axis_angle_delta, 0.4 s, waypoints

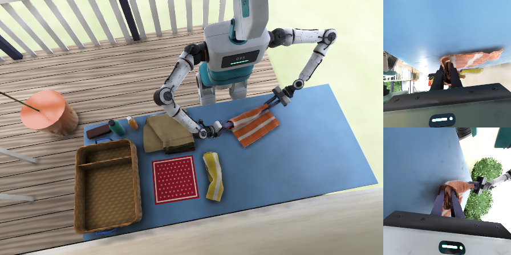R 390 -78 29, -22 84 -50, -14 48 86, 19. L 326 159 27, 22 -84 -50, 97 26 0, 16. Base. Camera 850 -400 1296, -37 6 -93, 22 98 -3

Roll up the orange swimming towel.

right position: 0.9 -3.3 0.7
left position: 0.0 0.0 0.0; rotation: 0.92 0.40 0.06 0.2; gripper: 1.4
base: 0.0 0.0 0.0
